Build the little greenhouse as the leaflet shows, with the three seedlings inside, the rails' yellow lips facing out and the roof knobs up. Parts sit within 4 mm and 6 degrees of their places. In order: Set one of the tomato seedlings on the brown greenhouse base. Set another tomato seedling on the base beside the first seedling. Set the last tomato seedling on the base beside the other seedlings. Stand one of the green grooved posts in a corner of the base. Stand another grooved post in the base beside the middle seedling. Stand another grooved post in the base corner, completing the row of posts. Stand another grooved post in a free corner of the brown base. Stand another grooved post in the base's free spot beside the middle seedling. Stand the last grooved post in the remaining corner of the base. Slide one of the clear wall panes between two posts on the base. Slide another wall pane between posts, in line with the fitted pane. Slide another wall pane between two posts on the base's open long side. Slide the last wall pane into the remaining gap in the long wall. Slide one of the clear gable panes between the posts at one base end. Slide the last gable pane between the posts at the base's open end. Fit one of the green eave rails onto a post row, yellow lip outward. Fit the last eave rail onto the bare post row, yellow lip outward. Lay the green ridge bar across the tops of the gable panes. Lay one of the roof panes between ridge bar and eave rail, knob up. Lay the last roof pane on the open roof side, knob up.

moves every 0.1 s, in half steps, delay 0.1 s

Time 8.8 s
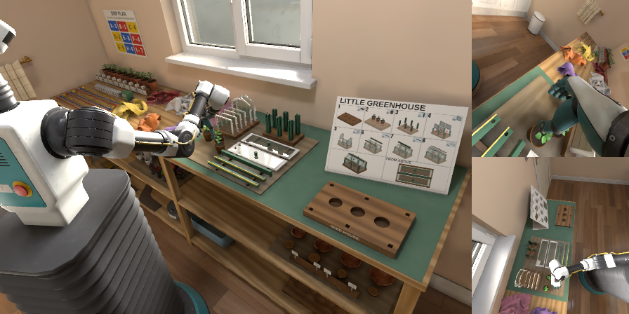C535 R446668540500600500412500547066t515507625i521587626m504587625r488588622l472590609e434625461

R554496498
R544496499
R523496497
hold
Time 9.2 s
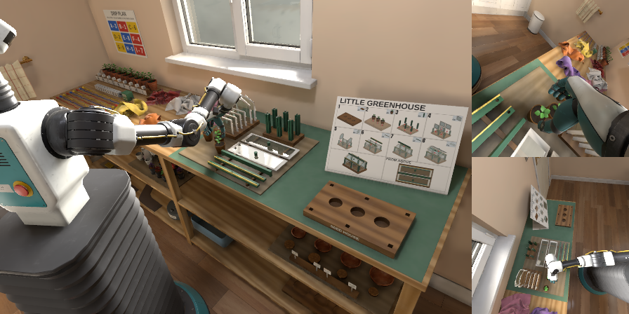C535 R457668540499600500412500547066t515507625i521587626m504587625r488588622l472590609e439617464

hold
hold
hold
hold
R496496498502510499500
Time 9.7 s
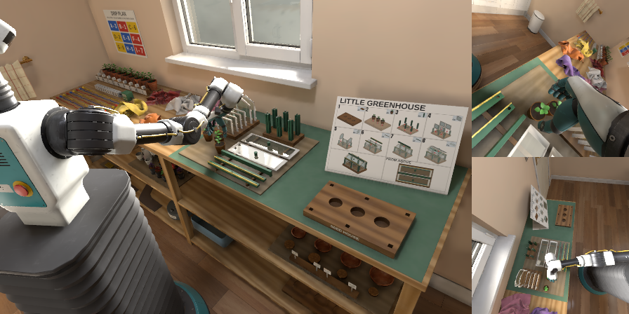C535 R457668540500600500412500547066t515507625i521587626m504587625r488588622l472590609e439617464

R497494500502520499500
R499494498500528500500
R499492498500534500500
R498492497500538500500
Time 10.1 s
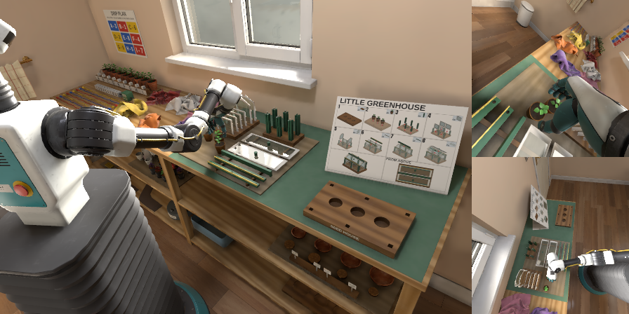C535 R457668540500600500422500563066t515507625i521587626m504587625r488588622l472590609e439625458

R499492498500538500500
R497492500500538500500
R497492500500536500500
R497492500500536500500
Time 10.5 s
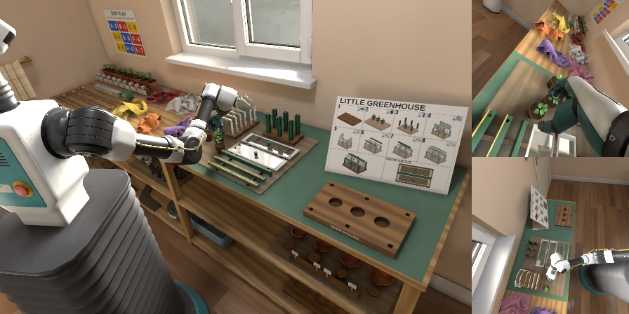C535 R457667540500600500440500580066t515507625i521587626m504587625r488588622l472590609e438631453

R497492500500538500500
R497494500502538499500
R497494500502536499500
R497492500500538500500
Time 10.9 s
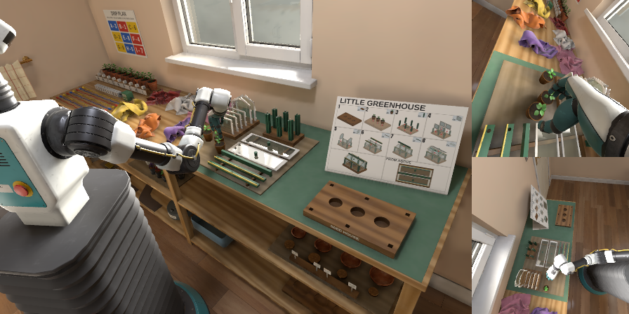C535 R457666540500600500468500595066t515507625i521587626m504587625r488588622l472590609e435637448

R497492500500538500500
R497494500500538500500
R499494498500536500500
R499492498499536498500
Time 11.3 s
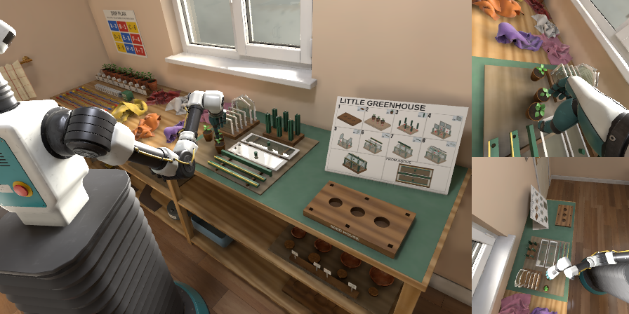C535 R457665541499600500496500600066t515507625i521587626m504587625r488588622l472590609e430640447

R497492500499538498500
R497492500502538499500
R497492500502538499500
R497492500500538500500
